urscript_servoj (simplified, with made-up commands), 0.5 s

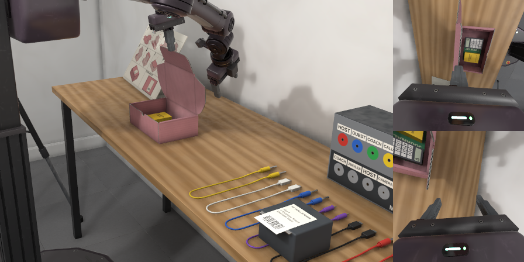R joints 81 74 -102 104 -34 -1 13, 539 -284 996, 47 36 -80, 84 11 54, 86. L joints 115 -3 -113 90 -65 14 87, 463 -86 1092, 18 -3 -98, -98 12 -18, 0. Torso joints 845. Base. Camera -505 -1442 1446, 58 73 -37, 78 -62 1
right: servoj([1.4079, 1.2997, -1.7875, 1.8187, -0.5902, -0.0157, 0.2308])
right: rq_move(55)
left: servoj([2.0032, -0.0607, -1.9650, 1.5735, -1.1323, 0.2455, 1.5260])
left: rq_move(255)
set_torso([0.845])
set_base([0.000, 0.000, 0.0000])

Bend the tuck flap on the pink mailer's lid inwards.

right: servoj([1.4099, 1.3027, -1.7865, 1.8233, -0.5926, -0.0169, 0.2321])
left: servoj([1.8884, -0.0699, -2.0100, 1.6695, -1.0855, 0.0971, 1.6117])
left: rq_move(254)
set_base([0.000, 0.000, -0.0003])
